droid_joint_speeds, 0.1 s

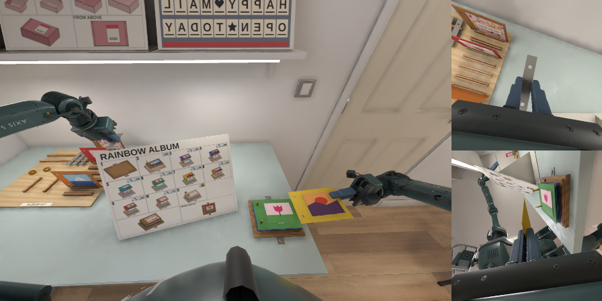R joints 73 55 -115 51 1 102 -39, 428 -329 129, -20 97 -13, 2 -13 -99, 4. L joints 104 68 -109 80 -95 57 25, 580 487 213, 48 7 -87, 18 -98 2, 18. Torso joints 438. Base. Head 4 39. Camera 115 6 557, 78 5 -63, 7 -100 0

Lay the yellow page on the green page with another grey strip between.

[-0.27, -0.41, 0.07, -0.75, 0.09, 0.31, -0.08, 1.00, 0.39, 0.38, 0.17, 0.81, -0.17, 0.61, 0.35, 0.92, 0.000, 0.000, 0.000, 0.00, 0.00, 0.00]
